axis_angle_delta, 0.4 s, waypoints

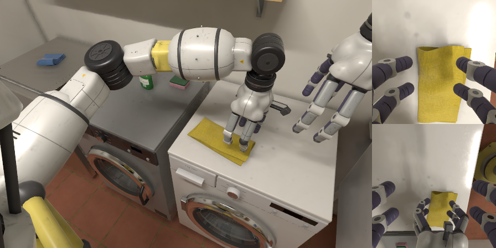R 823 -83 250, -4 17 -98, -97 -25 0, 149, tips 29 -87 234, 29 87 235, -29 88 235, -29 -88 234. L 759 88 71, -1 4 -100, -99 -12 0, 83, tips 30 54 234, 29 -54 235, -29 -54 235, -29 54 235. Camera 230 -129 704, 49 48 -73, 67 -74 -4

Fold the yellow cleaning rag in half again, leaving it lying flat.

right position: 0.0 0.0 0.0; gripper: 15.0; thumb: 0.0 -0.1 0.0; index: 0.0 0.0 0.0; middle: 0.0 0.0 0.0; ring: 0.0 0.0 0.0
left position: -1.1 -0.2 -0.5; rotation: -0.42 0.64 -0.64 1.2; gripper: 6.7; thumb: 0.0 -0.8 0.0; index: 0.0 1.0 -0.1; middle: 0.0 1.0 -0.1; ring: 0.0 -1.0 -0.1
